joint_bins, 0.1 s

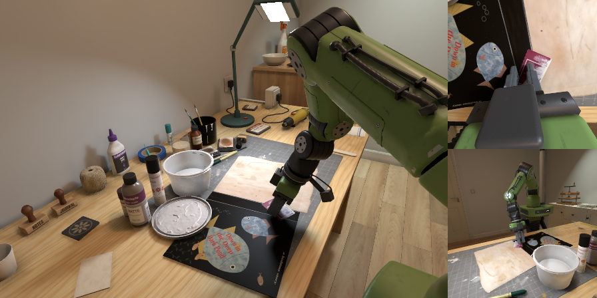R joints 35 65 -30 103 -44 -1 -46, 367 -287 23, 37 5 -93, 12 -99 0, 21. Torso joints 223. Camera 155 232 499, 52 -72 -46, -83 -56 -6

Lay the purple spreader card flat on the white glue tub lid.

128 129 127 122 127 136 123 109 128
